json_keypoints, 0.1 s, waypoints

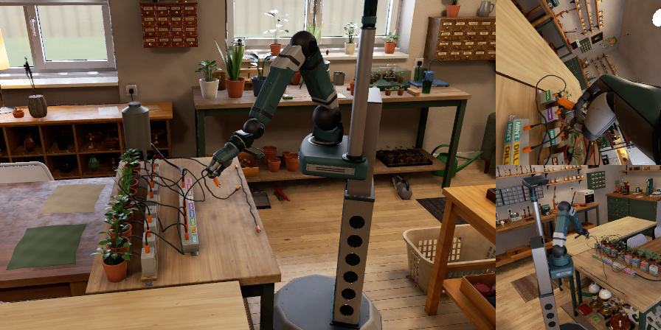R 419 452 264, 49 20 -85, 27 89 36, 0, tips 15 37 106, 19 51 108, 6 45 63. Base. Camera -10 1789 909, 20 -90 -39, -98 -22 1
{"arm": {"points": [360.0, 428.1, 365.9, 416.0, 443.2, 260.4, 421.3, 461.1, 267.7], "thumb": [15.3, 36.8, 105.7], "index": [19.2, 50.9, 107.9], "middle": [6.4, 45.3, 63.0]}, "base": [0.0, 0.0, 0.000]}

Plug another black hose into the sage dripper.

{"arm": {"points": [423.9, 422.2, 371.6, 506.2, 426.9, 283.8, 509.4, 445.7, 290.1], "thumb": [19.6, 53.1, 96.3], "index": [22.6, 35.9, 96.7], "middle": [6.4, 44.0, 63.6]}, "base": [0.2, 0.0, 0.000]}
